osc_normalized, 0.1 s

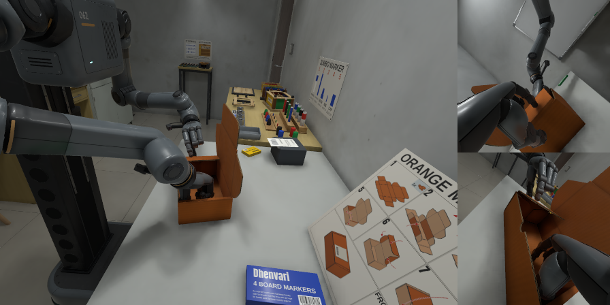R 449 -241 820, 10 -4 -99, 44 90 1, 25, tips 17 17 124, 26 75 125, 6 44 75, -13 40 67. L 412 -64 885, 33 -61 -72, -7 75 -66, 30, tips 17 -15 124, 26 -78 125, 6 -44 75, -13 -40 66. Base. Camera 519 -720 1249, 2 88 -47, 100 3 8

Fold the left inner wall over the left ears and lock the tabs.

[0.000, 0.000, 0.000, 0.000, 0.000, 0.000, 0.35, 0.000, 0.000, 0.000, 0.000, 0.000, 0.000, 0.000, 0.000, 0.000, 0.000, 0.000, 0.000, 0.013, -0.049, 0.002, 0.045, 0.003, 0.023, 0.39, 0.000, 0.000, 0.000, 0.000, 0.000, 0.000, 0.000, 0.000, 0.000, 0.000, 0.000, 0.000, 0.000, 0.000, 0.000]
